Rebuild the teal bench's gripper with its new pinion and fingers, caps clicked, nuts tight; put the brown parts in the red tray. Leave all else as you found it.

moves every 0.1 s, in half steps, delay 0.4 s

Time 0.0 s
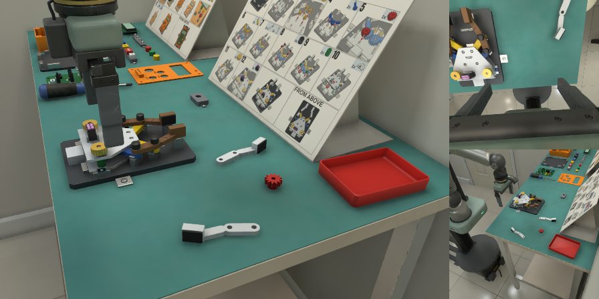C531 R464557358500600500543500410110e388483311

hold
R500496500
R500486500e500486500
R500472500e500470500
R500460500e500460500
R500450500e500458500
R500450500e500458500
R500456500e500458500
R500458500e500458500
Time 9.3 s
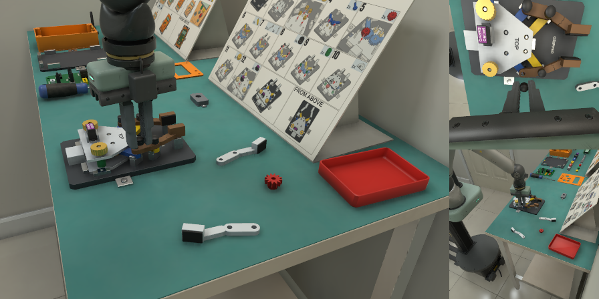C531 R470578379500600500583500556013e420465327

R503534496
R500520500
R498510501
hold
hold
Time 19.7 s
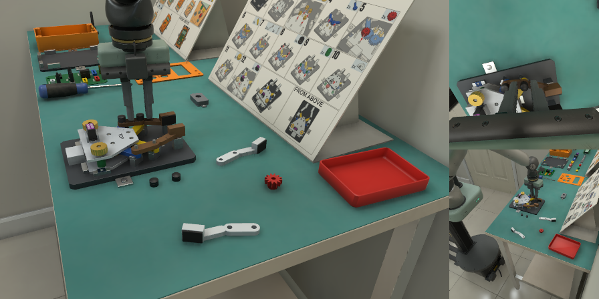C531 R463581409500600500596500528021e422474345

hold
hold
hold
hold
R500502500499500507500
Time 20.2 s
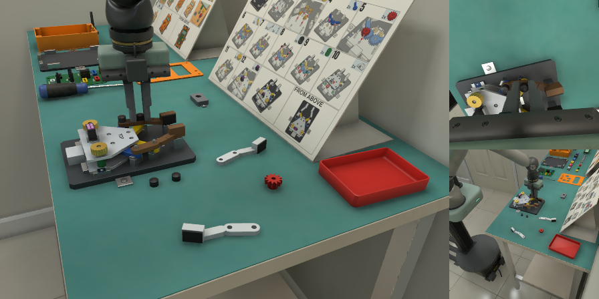C531 R463582409500600500596500528013e422474345

R500500500497500512500
R502500499495500513500
R500500500495500513500
R500502500497500512500
R500502500498500510500
R500500500499500503500
R500500500503500492500
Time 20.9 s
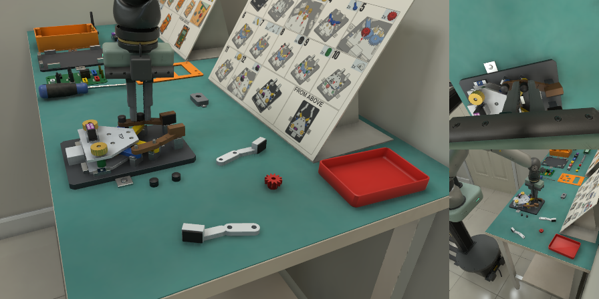C531 R463581409493600498596507528013e425476345

R500498500505500482500
R500496500506500480500
R500496500504500485500
hold
hold
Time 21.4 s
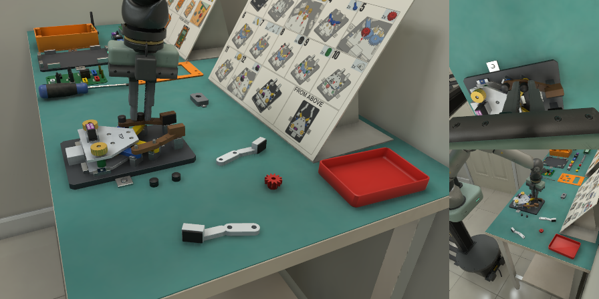C531 R463581409488599496595513528013e426478345

hold
R500496500
R498490505
R492482519
R483484535
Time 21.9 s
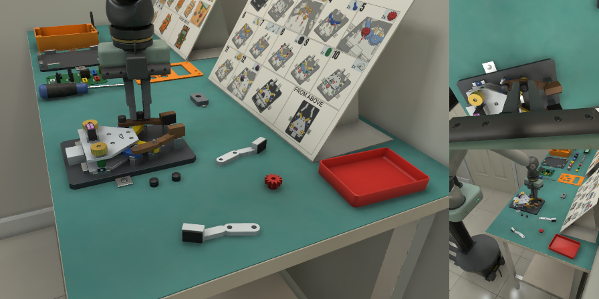C531 R463581409500600500596500528013e422474345

R475502550
R474526557
R481546544
R489554523
R495546509
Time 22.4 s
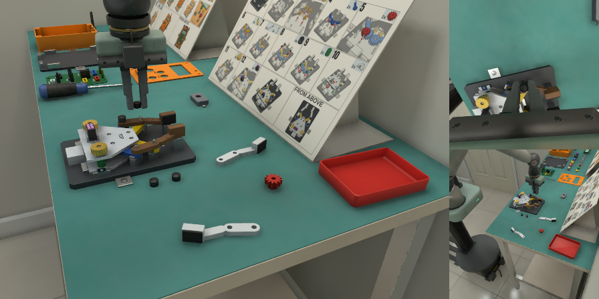C531 R462578413500600500596500528013e420474346

R499534503
R500520500
R500512500
hold
hold
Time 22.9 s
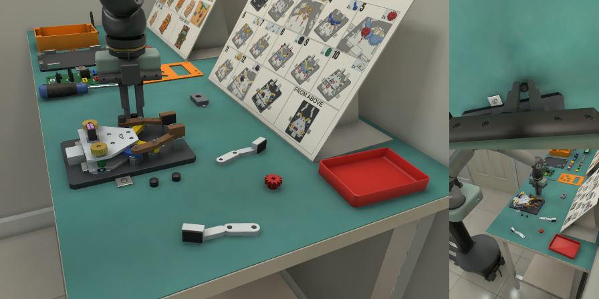C531 R457589422500600500596500528013e422481355

R500500500500500500510
R500500500500500500508
hold
hold
hold
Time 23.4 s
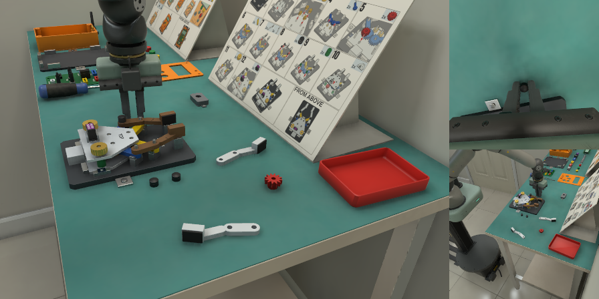C531 R457591422500600500596500528013e423482356

R500496500
R500488500
R500476500
R498466496
R498452487
R497444475
R495454452
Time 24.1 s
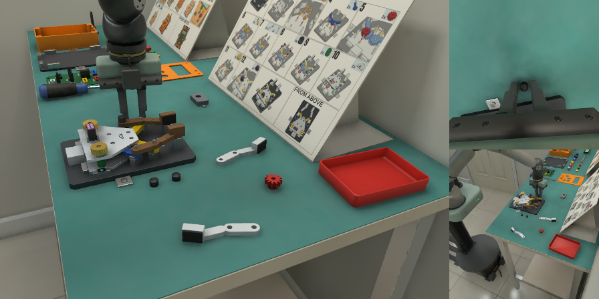C531 R457590422500600500596500528021e422482355

R495468434
R496484440
R496494458
R497500479
R499500494
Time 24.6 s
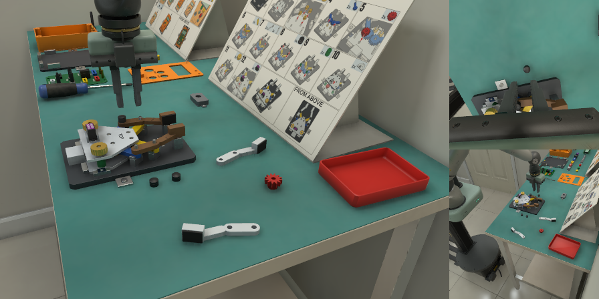C531 R456578416500600500596500528021e419474348

hold
hold
R500506500
R500512500
R500520500
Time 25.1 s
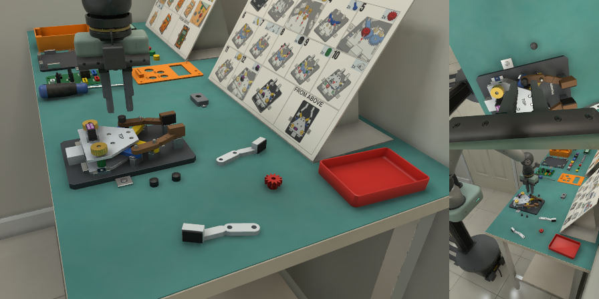C531 R456576406500600500596500528021e416468341

R500524500
R500520500
R500512500
R500506500
hold
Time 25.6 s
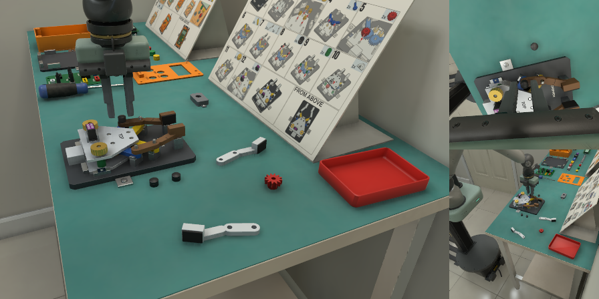C531 R456579406500600500596500528021e417469342

hold
R502500499500500500479
hold
hold
hold
hold
